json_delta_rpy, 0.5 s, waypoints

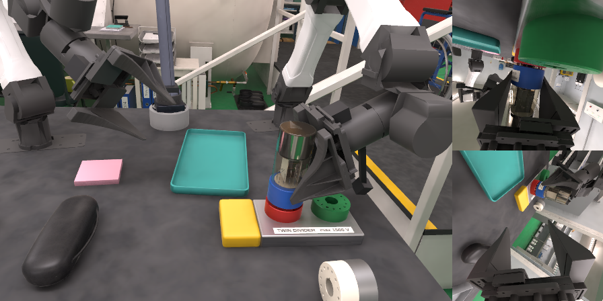R 294 -65 140, 63 57 -53, 7 63 77, 75. L 430 121 68, -8 -88 -46, 100 -8 -2, 55. Camera 803 -111 348, -84 28 -46, 29 96 5

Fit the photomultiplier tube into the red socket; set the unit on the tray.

{"right": {"position": {"x": 0.1, "y": 0.2, "z": 0.1}, "rotation": {"roll": 0.0, "pitch": 0.0, "yaw": 0.1}}, "left": {"position": {"x": -1.1, "y": 0.2, "z": -3.1}, "rotation": {"roll": -0.1, "pitch": -1.1, "yaw": 0.4}, "grip": 0.60}}
